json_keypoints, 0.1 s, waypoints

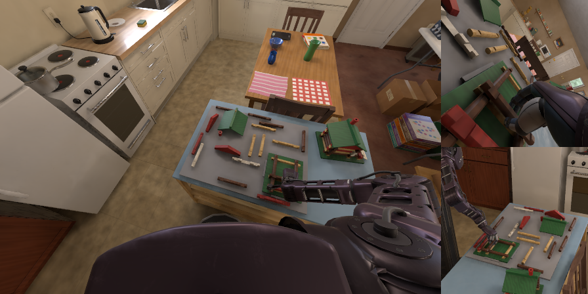R 335 -337 873, 0 -26 -97, 94 -33 9, 13, tips 13 26 104, 20 52 105, 6 52 105, -9 35 48, -18 35 43. Base. Head -2 60. Camera 117 -6 1586, 50 -2 -86, -4 -100 0
{"arm": {"points": [334.5, -305.5, 989.2, 319.1, -331.1, 871.8, 350.5, -342.0, 874.8], "thumb": [12.7, 25.9, 103.8], "index": [19.6, 52.0, 104.8], "middle": [5.8, 51.9, 105.1], "ring": [-8.7, 35.3, 47.5], "little": [-18.3, 34.9, 43.2]}, "base": [0.0, 0.0, 0.000], "head": [-0.043, 1.042]}

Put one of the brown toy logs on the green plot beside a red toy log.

{"arm": {"points": [334.8, -305.5, 983.4, 325.0, -333.1, 866.6, 344.3, -339.8, 868.4], "thumb": [13.4, 37.3, 100.3], "index": [18.7, 46.1, 102.9], "middle": [5.3, 46.3, 102.9], "ring": [-8.9, 35.4, 47.2], "little": [-17.8, 34.2, 43.0]}, "base": [0.1, 0.1, 0.000]}
